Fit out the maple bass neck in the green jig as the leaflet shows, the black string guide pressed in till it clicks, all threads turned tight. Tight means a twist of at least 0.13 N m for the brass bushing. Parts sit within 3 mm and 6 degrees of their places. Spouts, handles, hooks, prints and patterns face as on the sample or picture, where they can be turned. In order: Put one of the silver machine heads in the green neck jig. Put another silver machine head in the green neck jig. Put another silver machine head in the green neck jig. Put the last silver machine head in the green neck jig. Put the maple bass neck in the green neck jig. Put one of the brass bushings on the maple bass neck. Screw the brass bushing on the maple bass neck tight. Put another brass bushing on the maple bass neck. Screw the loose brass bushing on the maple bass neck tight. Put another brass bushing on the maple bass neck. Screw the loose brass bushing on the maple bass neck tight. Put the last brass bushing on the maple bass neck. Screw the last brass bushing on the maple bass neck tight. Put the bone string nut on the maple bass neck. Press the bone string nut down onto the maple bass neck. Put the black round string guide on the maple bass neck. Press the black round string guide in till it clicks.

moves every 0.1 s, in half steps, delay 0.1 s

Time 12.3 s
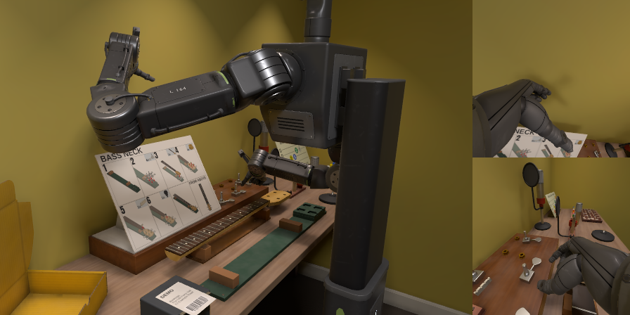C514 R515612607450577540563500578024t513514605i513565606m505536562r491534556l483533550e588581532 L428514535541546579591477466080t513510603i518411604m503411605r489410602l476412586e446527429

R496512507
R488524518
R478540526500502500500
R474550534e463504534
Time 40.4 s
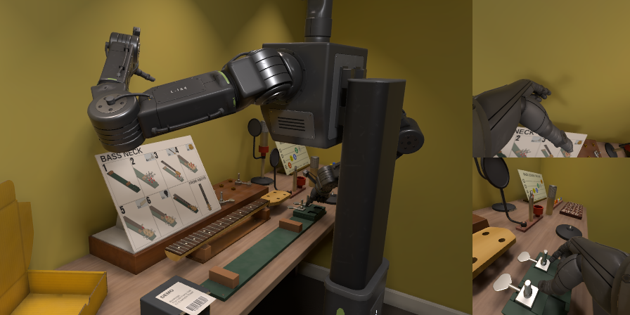C514 R579631606458587527554500584025t512513604i512565606m505537562r492534555l482532550e639550547 L428514536541546579591477466080t513510603i518411604m503411605r489410602l476412586e446527429

hold
hold
hold
R502496500
R502480500e509486510
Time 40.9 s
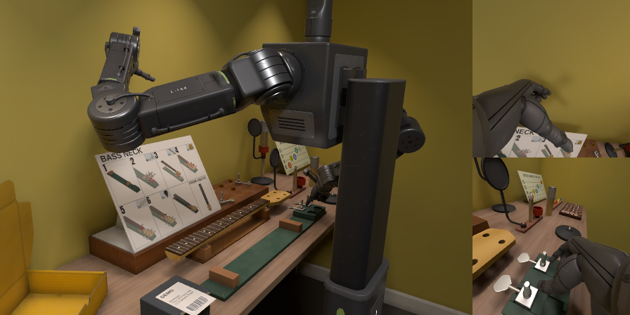C514 R579630606458587527554500584025t512513604i512565605m505537562r492534555l482532550e640550547 L428514535541546579591477466080t513510603i518411604m503411605r489410602l476412586e446527429

R500460500e516474514
R495434503e522462521
R483416513500498502500e522456529
R457416534501492504500e508468547
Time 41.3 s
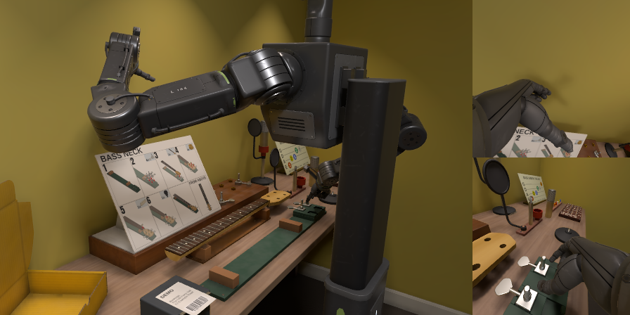C514 R579626606458587527554500584025t512513604i512565605m505537562r492534555l482532550e641547549 L428514535541546579591477466080t513510603i518411604m503411605r489410602l476412586e446527429

R430428555503486505500e488488567
R405444574504482507500e470508584
R392454586504480509500e456518592
R385466592505480511500e444524595
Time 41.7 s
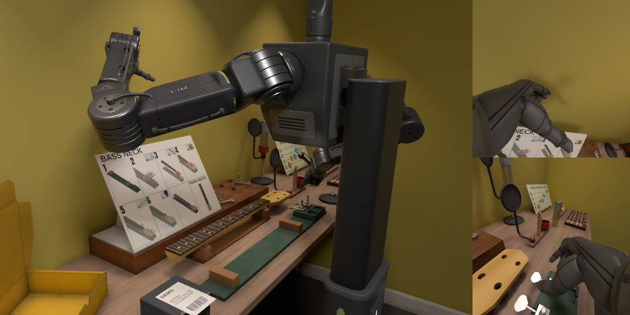C514 R570614613455586525550500587025t512513604i512565605m505537562r492534555l482532550e641544558 L428514535541546579591477466080t513510603i518411604m503411605r489410602l476412586e446527429

R383474592505478511500e435526591
R383484592505478511500e427528585
R384490594504478509500e419532577
R382498594505478511500e411536570
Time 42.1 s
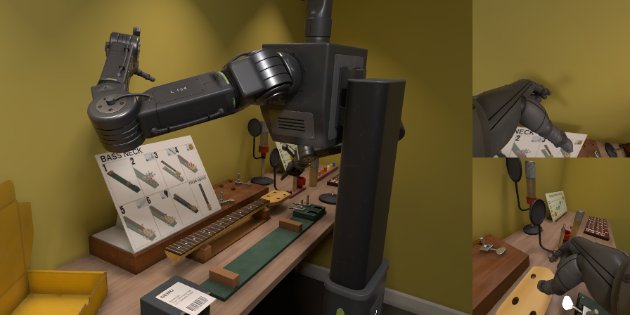C514 R552610627448583522540501592025t513513604i512565605m505537562r492534555l482532550e632548572 L428514536541546579591477466080t513510603i518411604m503411605r489410602l476412586e446527429

R382504594505478511500e404538562
R383510592505478511500e400538555
R390514586502480510500e398534547
R409512571502484508500e412528537
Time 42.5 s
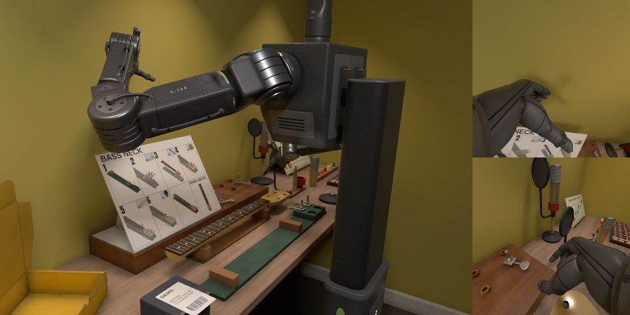C514 R536610639442580518531500595025t513513604i512565605m505537562r492534555l482532550e618553581 L428514536541546579591477466080t513510603i518411604m503411605r489410602l476412586e446527429

R431510553501488506500e430520526
R458506529e455512516
hold
R492500502500498502500
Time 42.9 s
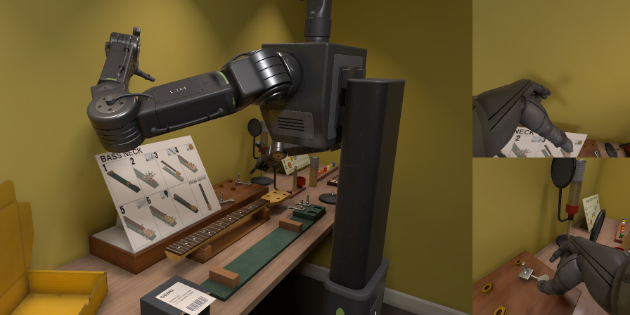C514 R521612651438577514522500598025t513513604i512565605m505537562r492534555l482532550e607557586 L428514536541546579591477466080t513510603i518411604m503411605r489410602l476412586e446527429

hold
hold
hold
R490512502
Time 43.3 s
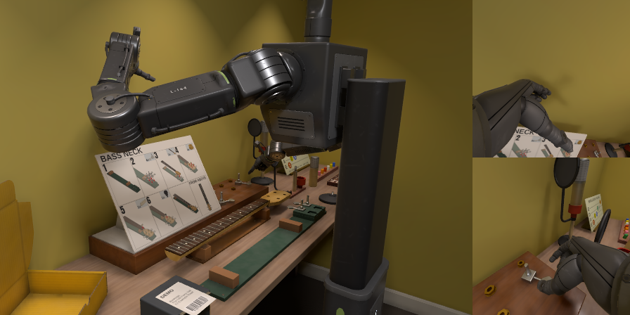C514 R520612651437576513521500598025t513513604i512565605m505537562r492534555l482532550e606557587 L428514535541546579591477466080t513510603i518411604m503411605r489410602l476412586e446527428

R481524507
R468540510502502500500
R460550512
R460548512
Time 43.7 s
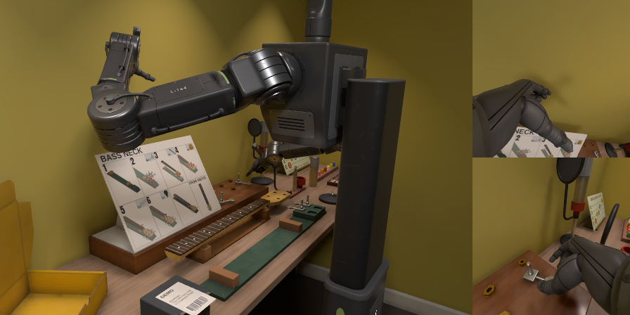C514 R517616653437576514522500598025t513513604i512565605m505537562r492534555l482532550e602559586 L428514536541546579591477466080t513510603i518411604m503411605r489410602l476412586e446527428

R464542511
R471534507
R474530505
R478526504
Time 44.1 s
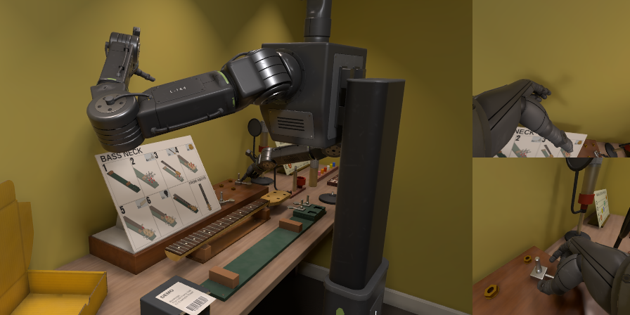C514 R512623655437577514522500598025t513513604i512565605m505537562r492534555l482532550e593564585 L428514536541546579591477466080t513510603i518411604m503411605r489410602l476412586e446527428

R480522503
R486516502
hold
hold
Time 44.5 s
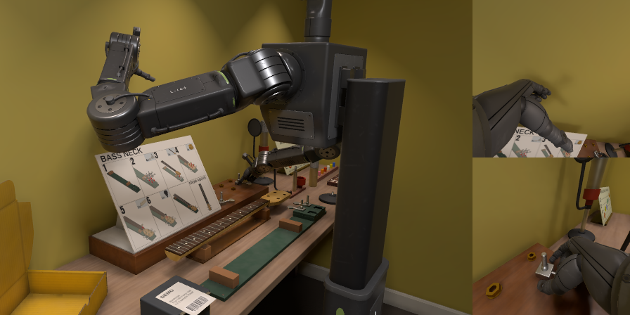C514 R509627655437577514522500598025t513513604i512565605m505537562r492534555l482532550e587566584 L428514535541546579591477466080t513510603i518411604m503411605r489410602l476412586e446527428

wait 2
Rt500503500i500498500
Rt500505500i500495500
Rt500505500
Rt500505500i500496500
